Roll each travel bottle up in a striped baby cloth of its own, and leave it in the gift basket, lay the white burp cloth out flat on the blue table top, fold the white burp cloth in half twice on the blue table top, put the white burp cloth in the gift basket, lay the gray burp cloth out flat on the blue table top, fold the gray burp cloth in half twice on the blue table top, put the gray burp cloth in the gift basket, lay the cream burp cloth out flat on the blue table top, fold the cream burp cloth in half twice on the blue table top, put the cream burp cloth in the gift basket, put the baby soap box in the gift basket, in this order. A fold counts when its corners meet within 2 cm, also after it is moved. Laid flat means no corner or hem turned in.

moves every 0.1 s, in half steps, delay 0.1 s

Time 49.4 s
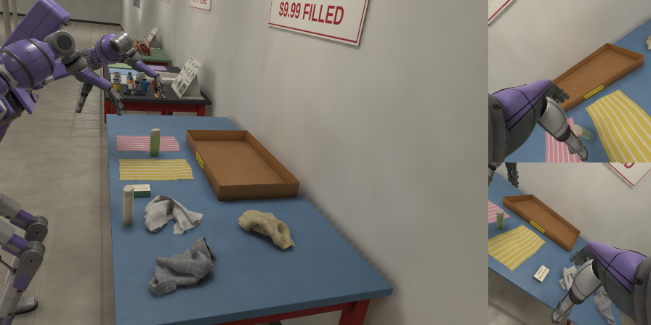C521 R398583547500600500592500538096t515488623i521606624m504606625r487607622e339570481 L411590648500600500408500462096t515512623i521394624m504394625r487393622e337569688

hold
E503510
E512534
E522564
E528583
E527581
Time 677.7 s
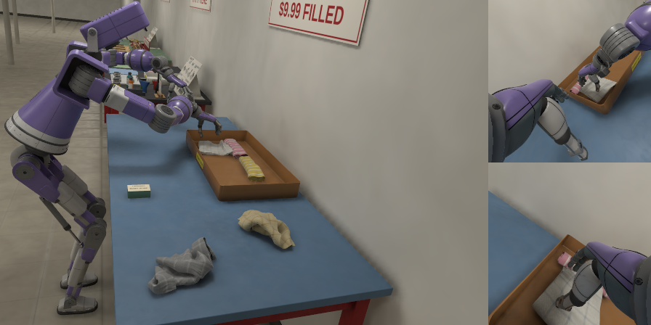C521 R473649721518597514589478540063t515507625i521586626m504584625r488586622e431610628 L428619750512598488402514514096t515512623i521394624m504393626r487393621e325578775

R497514503501500496500t500504500i500496500r500496500
R497514503501500496500t500504500i500496500m500496500r500495500
R497514501501500496500t500504500i500496500r500497500
R497514501501500496500t500504500i500496500m500497500r500496500
R497514503501500496500t500504500i500496500m500498500
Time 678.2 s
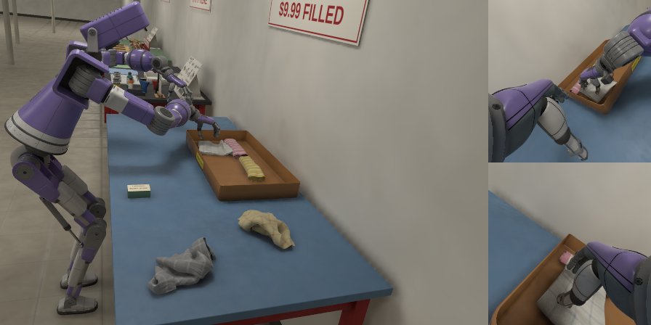C521 R472653721522596515588474540050t515514625i521579626m504578626r488579622e430612628 L428619750512598488402514514096t515512623i521394624m504393626r487393621e325578775

R497514503t500501500i500498500
R499514502503500499500t500507499i500495499m500497499
R502516501t500501500i500499500m500499500
R502516501i500501500
R499514502m500501500
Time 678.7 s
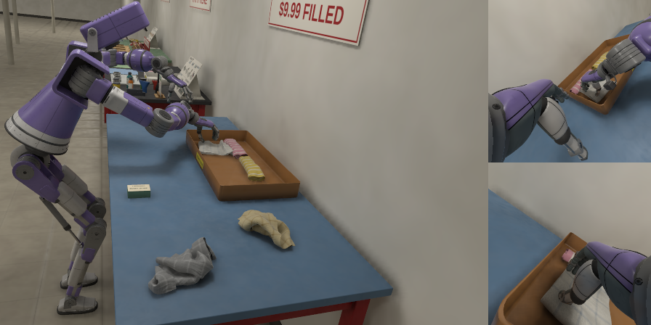C521 R472657722523596516588472540045t515517624i521577625m504577625r488578622e428614629 L428619750512598488402514514096t515512623i521394624m504393626r487393621e325578775

R499508502
hold
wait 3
R500502500
hold
R500502500
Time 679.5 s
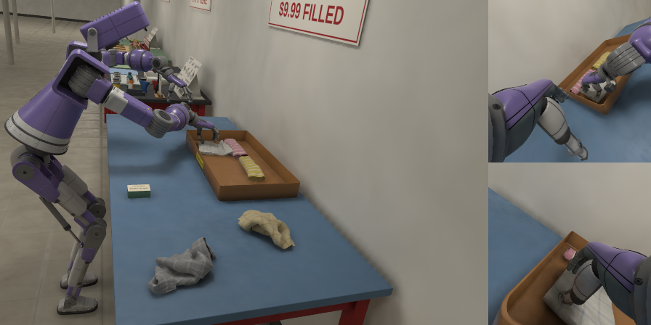C521 R472658722523596516588472540046t515516625i521577625m504577625r488578622e428615629 L428619750512598488402514514096t515512623i521394624m504393626r487393621e325578775

R500502500
hold
R500502500
R500502500r500501500
R501502498m500501500
R499502497499500502500
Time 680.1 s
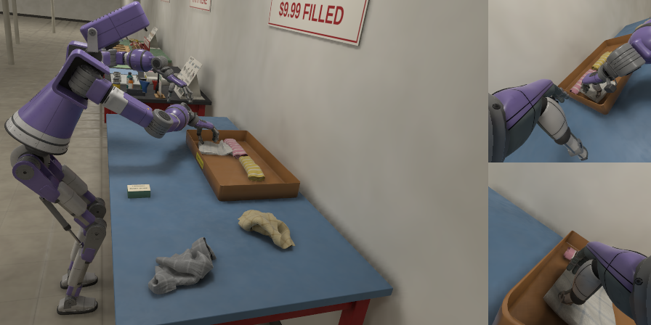C521 R472658722523596516588472540046t515516625i521577625m504577625r488578622e428615629 L428619750512598488402514514096t515512623i521394624m504393626r487393621e325578775

R498502495t500499500i500501500
R498502495497500501500
R496502494497500503500t499497500i500501500m500501500r500501500
R494502493499500504500t499498500
R495502492498500506500t499496500i500502500m500502500r500502500
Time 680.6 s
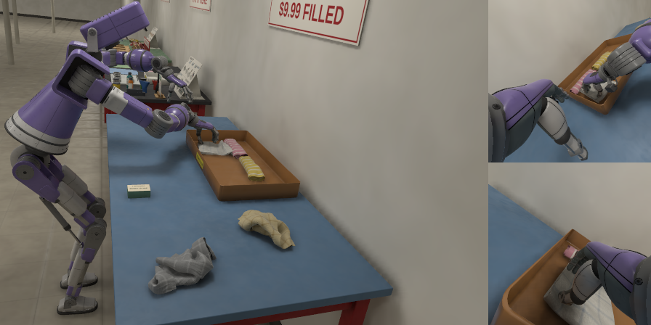C521 R471659721521597515588475540048t515515624i521578625m504579625r488579622e428615628 L428619750512598488402514514096t515512623i521394624m504393626r487393621e325578775

R493504489498500506500t500497500i500501500m500501500r500501500
R493502489498500506500t500495500i500502500m500502500r500502500
R493502491498500506500t500497500i500501500m500501500r500501500
R495502492t500495500i500502500m500502500r500502500
R493504491499500504500i500501500m500501500r500501500
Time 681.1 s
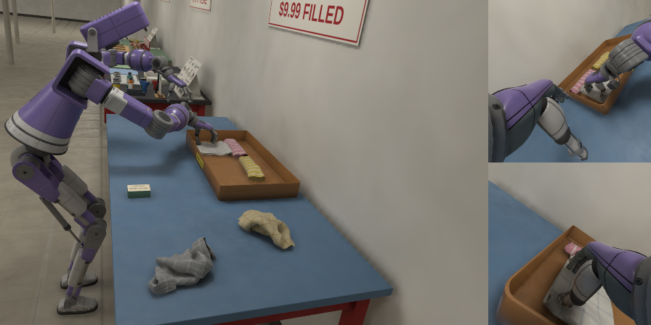C521 R470659718516598513589480540053t515512624i521580625m504581625r488581621e428615626 L428619750512598488402514514096t515512623i521394624m504393626r487393621e325578775

R493504489496500505500t500496499i500502500m500502500r500502500
R493502489495500507500i500501500m500501500r500501500
R495502492498500506500t499495500i500502500m500502500r500502500
R495502492499500504500t499497500i500501500m500501500r500501500
R495500492499500504500t500497500i500502500m500501500r500502500
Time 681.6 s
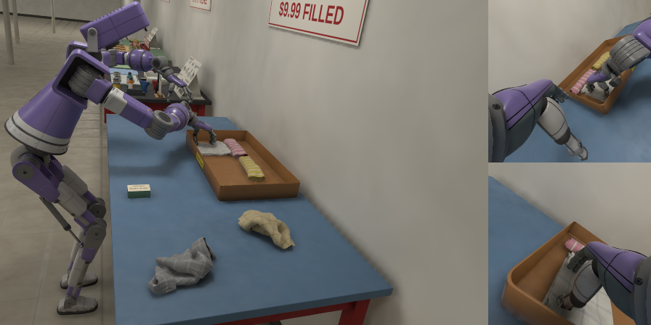C521 R468660715511599511590485541060t515508624i521583625m504583625r488583621e429615624 L428619750512598488402514514096t515512623i521394624m504393626r487393621e325578775

R498502495499500504500t500498500m500501500
R499502497
R498502499499500502500t500500501
hold
hold
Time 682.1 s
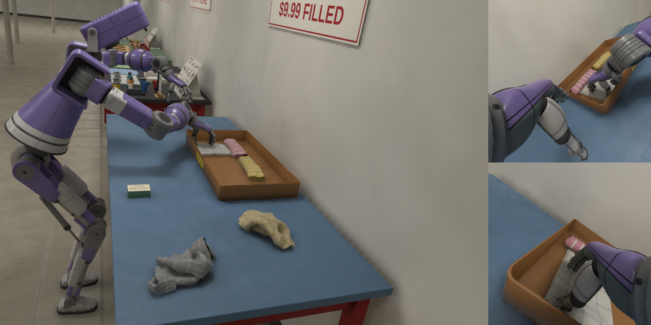C521 R467660714509599510590488541062t515507624i521584625m504584625r488585621e429615624 L428619750512598488402514514096t515512623i521394624m504393626r487393621e325578775

Rt499500500
hold
Rt500501500
hold
hold
hold
hold
hold
Rt500501499
hold
Rt500501500
Rt500501500
hold
hold
hold
hold
Rt500501501
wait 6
Rt500500499
hold
hold
hold
hold
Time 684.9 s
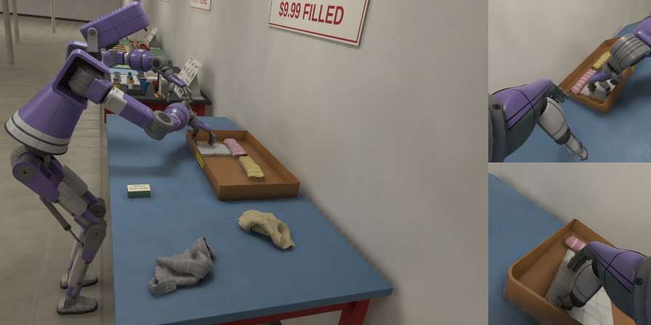C521 R467660714509599510590488541060t515509625i521584625m504584625r488585621e429615624 L428619750512598488402514514096t515512623i521394624m504393626r487393621e325578775

hold
hold
Rt500501501
hold
hold
hold
hold
hold
hold
hold
Rt500500499
hold
hold
hold
hold
hold
Rt500500501
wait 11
Rt500500499
hold
hold
hold
R503502499499500502500t500498500i500502500m500502500r500502500
R504504501t500500501i500501500m500501500r499500500
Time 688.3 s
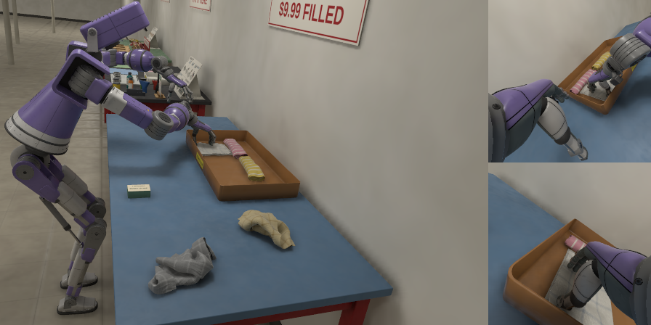C521 R467660714508599510590488541061t515509624i521585625m504584625r488585621e429615624 L428619750512598488402514514096t515512623i521394624m504393626r487393621e325578775

R504504501499500502500t500496501i500503500m500504500r500503500
R504506501499500504500t500499500i500501500m500501500r500501500
R506506502497500503500t500495500i500504500m500504500r500504500
R506506502497500503500t500497500i500501500m500501500r500501500
R504506501t500493500i500504500m500504500r500504500
